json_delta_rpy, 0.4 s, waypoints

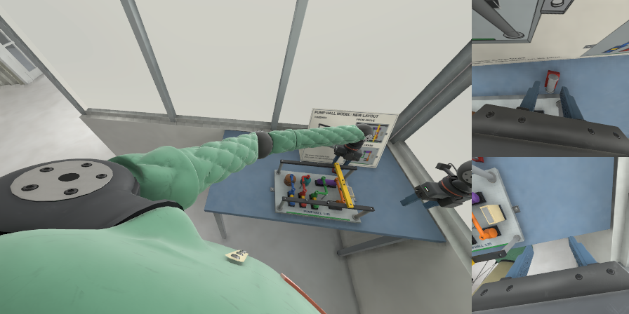R 671 -438 173, 0 0 -100, 39 -92 0, 70. L 842 -198 45, -21 -1 -98, 7 -100 0, 40. Base. Camera 131 31 754, 54 32 -78, 50 -86 -1

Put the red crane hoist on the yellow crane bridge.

{"right": {"position": {"x": 0.1, "y": 0.0, "z": -0.2}}, "left": {"position": {"x": 0.1, "y": -1.0, "z": -28.5}, "rotation": {"roll": 0.0, "pitch": 0.2, "yaw": 0.4}}}
